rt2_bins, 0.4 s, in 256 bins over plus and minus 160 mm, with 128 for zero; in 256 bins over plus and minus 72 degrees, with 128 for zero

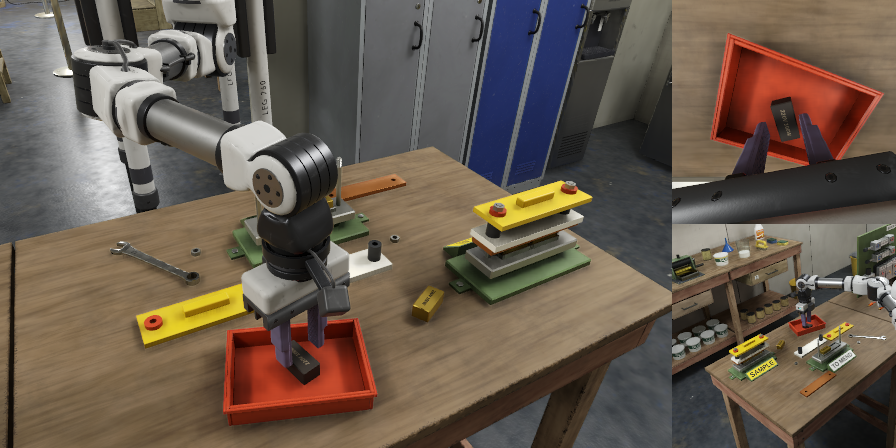R 882 -91 903, 1 0 -100, 22 -97 1, 37. Base. Camera 1266 -254 1343, -74 40 -55, 47 88 1

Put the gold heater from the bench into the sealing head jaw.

0 124 183 150 129 128 84 170 128 128 128
